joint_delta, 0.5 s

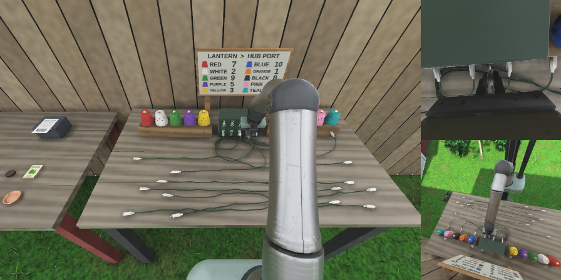R joints 4 45 -1 87 3 34 -7, 685 -45 56, 25 0 -97, 1 -100 0, 11. Torso joints 491. Base. Head 0 46. Camera 13 150 704, 70 0 -72, 0 -100 0

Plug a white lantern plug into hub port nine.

R500508499481499516502489 B500500500
